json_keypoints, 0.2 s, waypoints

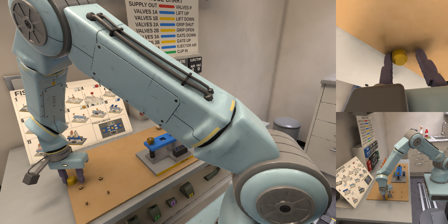R 528 269 23, 0 -1 -100, -61 -79 1, 41. Base. Camera -29 252 410, 76 -53 -37, -59 -80 -6
{"arm": {"points": [528.7, 269.5, 143.1, 547.1, 292.8, 22.9, 509.7, 244.4, 23.3]}, "base": [0.0, 0.0, 0.000]}

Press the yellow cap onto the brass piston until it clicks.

{"arm": {"points": [528.8, 269.4, 142.9, 547.3, 292.7, 22.7, 509.9, 244.4, 23.1]}, "base": [0.0, -0.1, 0.000]}
